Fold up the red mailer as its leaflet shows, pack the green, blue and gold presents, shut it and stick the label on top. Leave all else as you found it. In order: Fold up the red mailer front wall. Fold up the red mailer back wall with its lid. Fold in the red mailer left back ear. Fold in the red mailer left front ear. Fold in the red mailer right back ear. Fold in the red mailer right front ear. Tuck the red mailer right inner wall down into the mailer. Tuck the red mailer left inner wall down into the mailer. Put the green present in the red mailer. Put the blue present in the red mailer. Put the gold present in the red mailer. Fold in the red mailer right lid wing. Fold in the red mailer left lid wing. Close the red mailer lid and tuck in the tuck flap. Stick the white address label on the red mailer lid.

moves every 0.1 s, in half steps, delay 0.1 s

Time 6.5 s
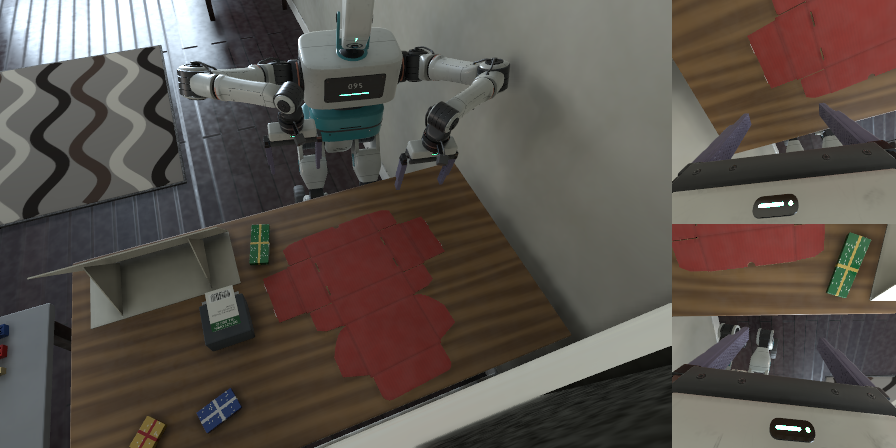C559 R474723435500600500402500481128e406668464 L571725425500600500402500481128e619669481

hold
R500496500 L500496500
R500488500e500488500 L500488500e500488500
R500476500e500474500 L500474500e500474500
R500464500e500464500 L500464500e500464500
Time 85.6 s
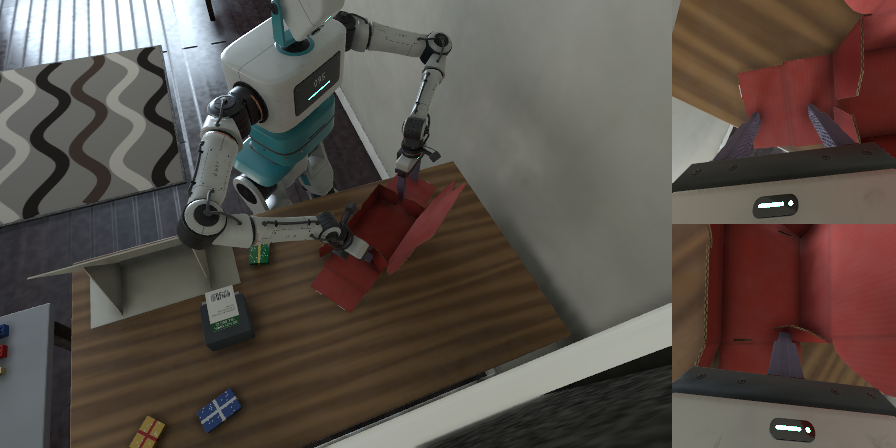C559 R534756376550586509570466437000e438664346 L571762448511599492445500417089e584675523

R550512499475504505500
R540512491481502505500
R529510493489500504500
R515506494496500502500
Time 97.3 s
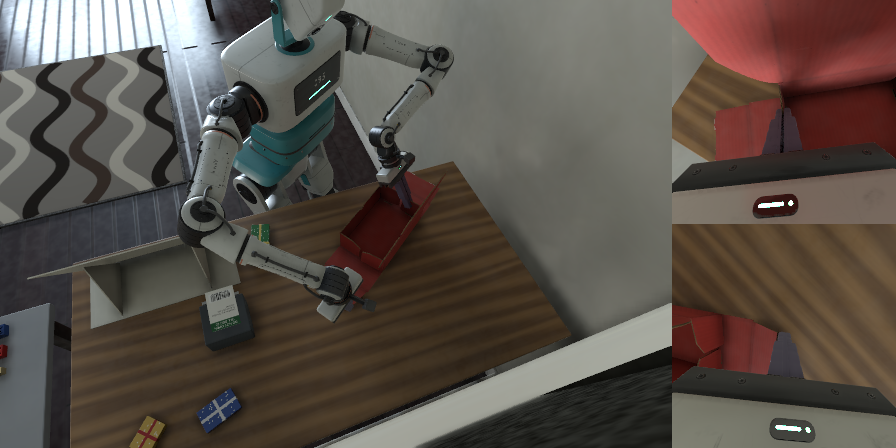C559 R517751335523596517444527422000e434662346 L569752422544584468441501419002e581673502

R525446533522508464500
R528442538510510469500
R533444542499510479500
R536450545489510486500
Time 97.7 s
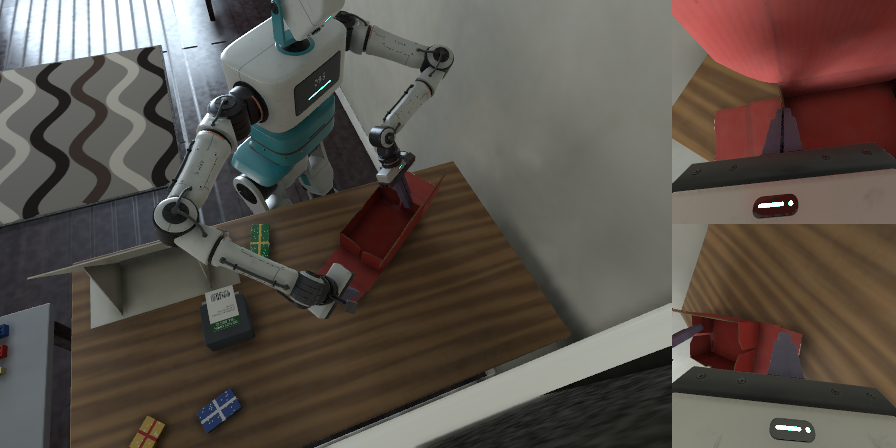C559 R521740342548583529451552431000e421664348 L569752422545584468441501419002e581673501

R539458550479512491500
R540466556474512494500e502478501
R543472558474510494500
R546484561477510494500
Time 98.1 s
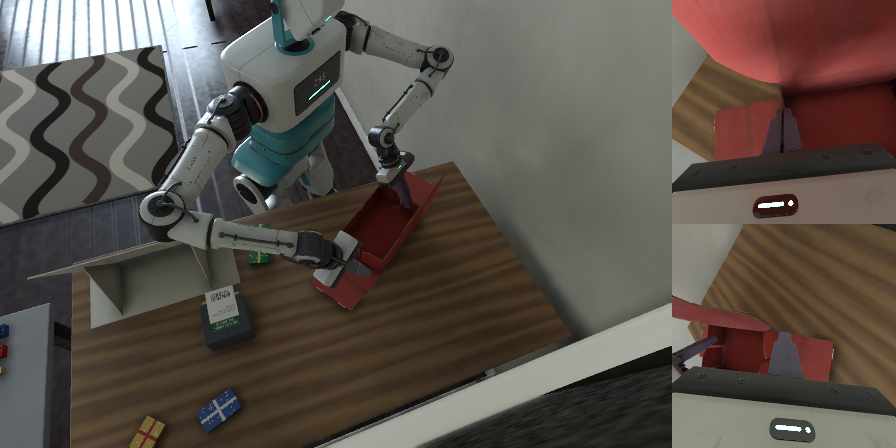C559 R529731353557582512449546428000e418660349 L569752422545584468441501419002e581673501

R544498556478510492540
R529522537480510486540
R513538516485510483540
R505528504492506488540
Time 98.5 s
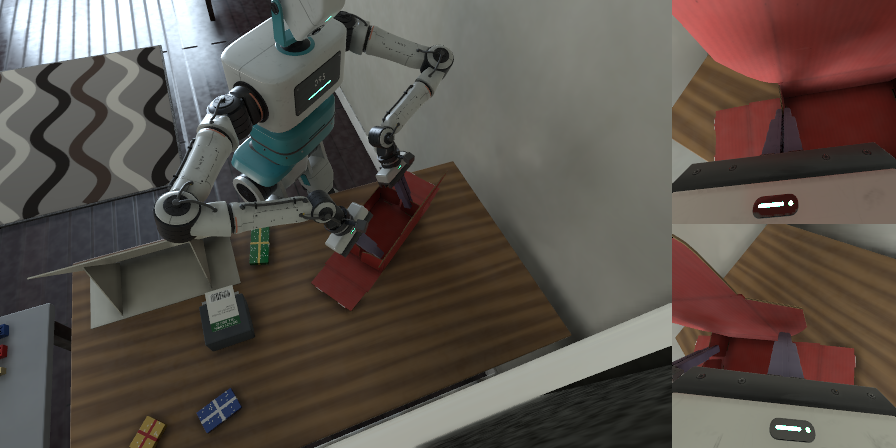C559 R537730365562578494447537424000e426659347 L569752422545584468441501419002e581673501

R503510500497502495540
R501502498500500500540
R500500497500500500540
R501500496500500500540
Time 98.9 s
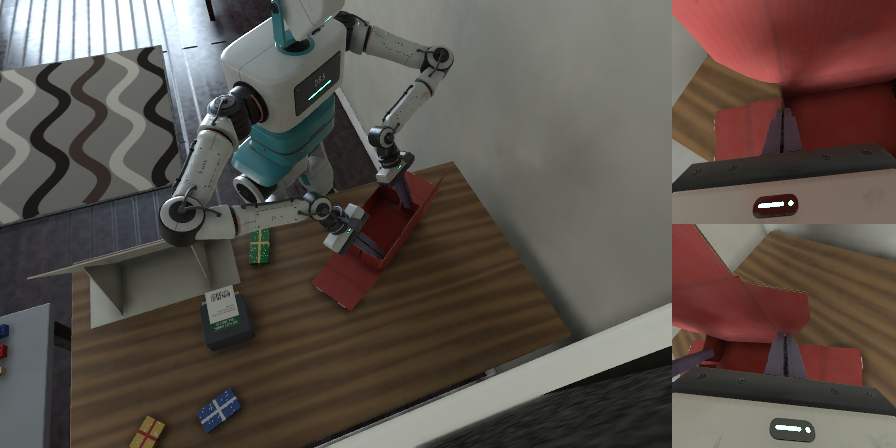C559 R538734366566574490447537424014e426662347 L569752422545584468441501419002e581673501

R500502497500500500526
hold
hold
hold
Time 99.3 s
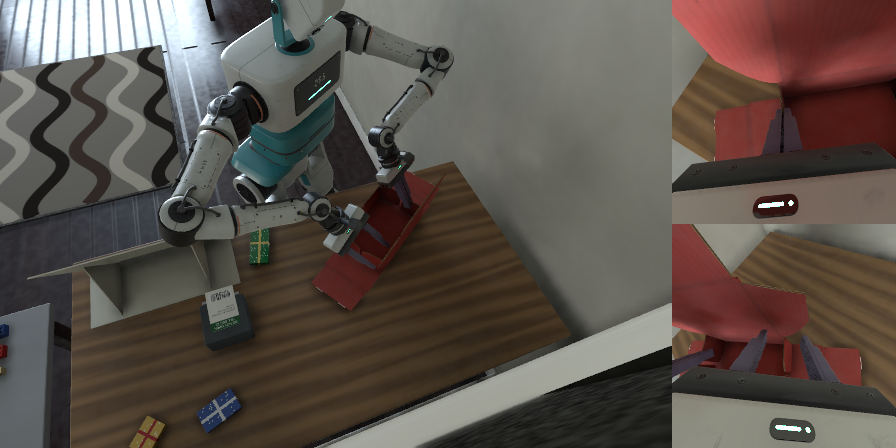C559 R538734366567574490447537424062e426662347 L569752422545584468441501419002e581673501

hold
hold
R503502497
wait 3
Re503488500
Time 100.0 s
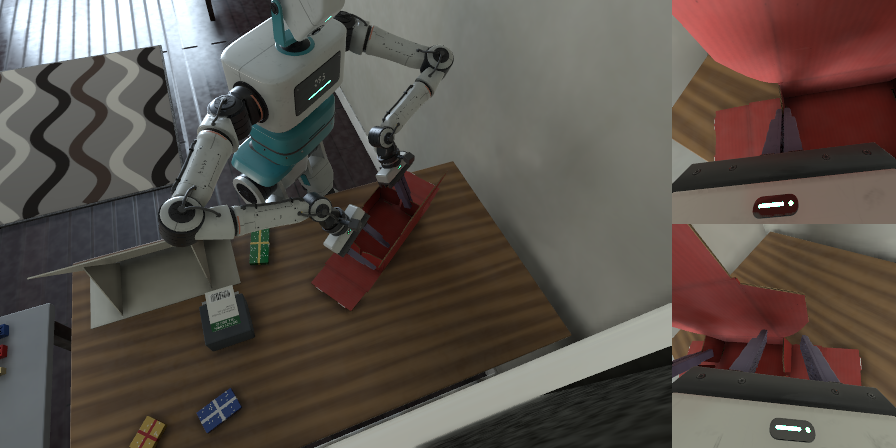C559 R538734366567574490447537424062e426662347 L569752422545584468441501419002e581673501

Re510480500
Re508474499
Re510476500
hold
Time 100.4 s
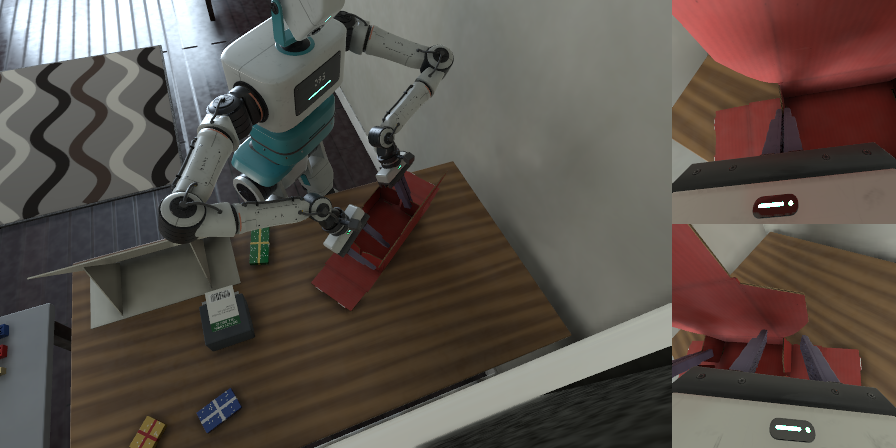C559 R538734366567574490447537424062e427659347 L569752422545584468441501419002e581673501

R500502500
hold
hold
R466510472502498520460e486494504
R430518446503496541460e468494505
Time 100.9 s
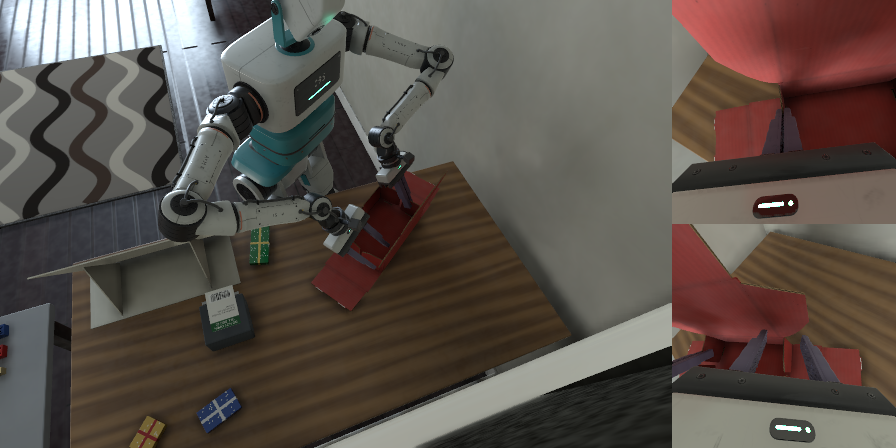C559 R537734365565575490446536424062e428657347 L569752422545584468441501419002e581673501

R418518442503494547460
R420522443503492547460
R432530435503492547468
R447542426505492548500
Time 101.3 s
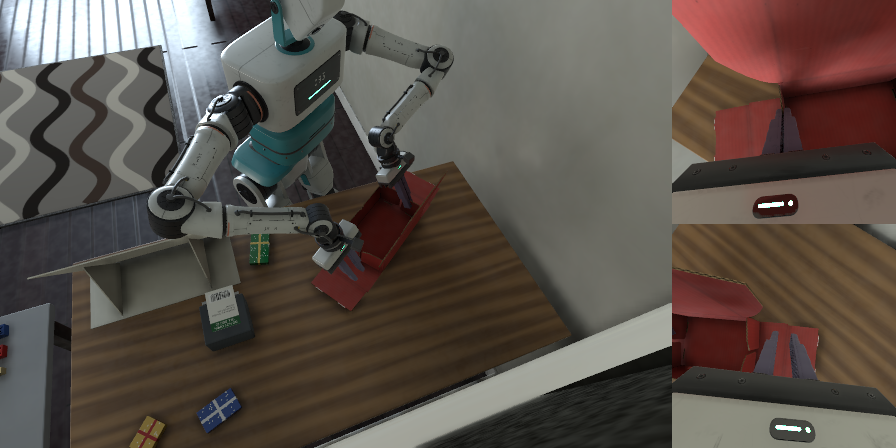C559 R520738352537593494441518422019e423655348 L569752422545584468441501419002e581673501

R468554422505494548500
R485562423503494544500
R493570432502494532500e597512498
R496572445499496520500
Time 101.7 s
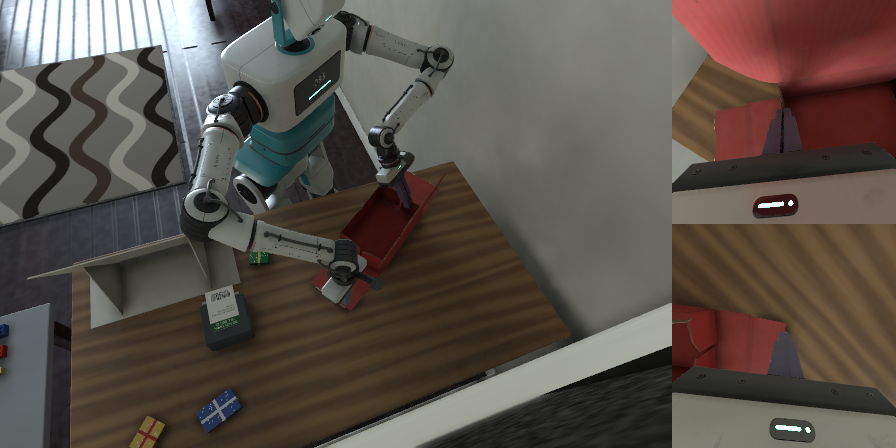C559 R514751335504600498442501419000e439655346 L569752422545584468441501419002e581673501

R498564468498500509500
R500550490497500503500
R506528502
R511510509
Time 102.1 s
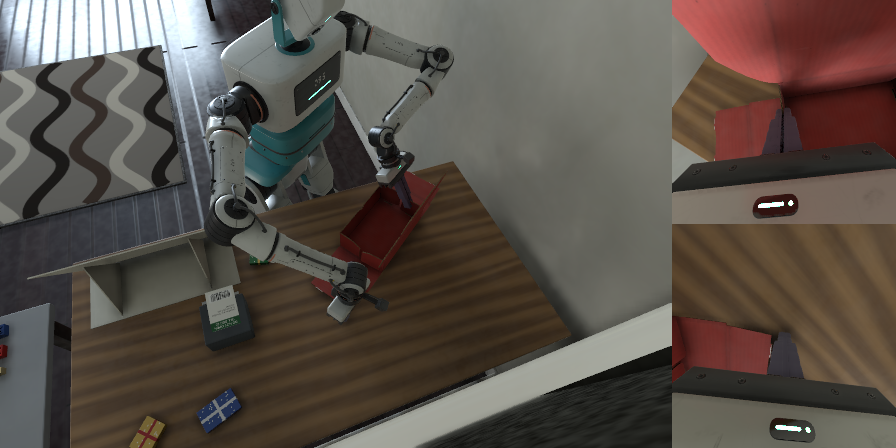C559 R514763330497600498443497418000e451660347 L569752422545584468441501419002e581673501

R513504513
R511502514503500497500
R510496513510500490500
R505486507519500482500
